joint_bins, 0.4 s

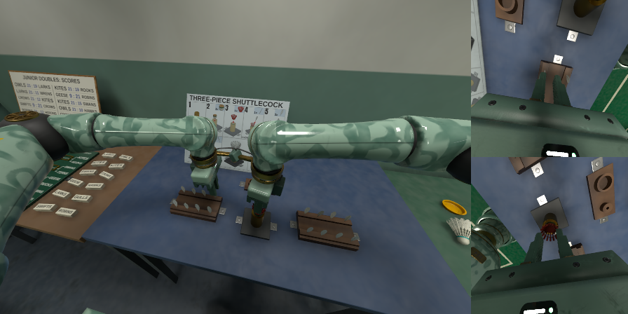R joints 105 14 -99 104 125 -97 41, 408 -1 969, -1 0 -100, 98 -20 -1, 27. L joints 98 41 -97 112 117 -93 8, 449 145 944, 1 -10 -100, -100 0 -1, 16. Torso joints 309. Base. Camera 160 17 1352, 73 15 -66, 20 -98 0

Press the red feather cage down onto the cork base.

124 128 126 127 123 130 127 63 128 128 128 128 128 128 128 36 128 128 128 128
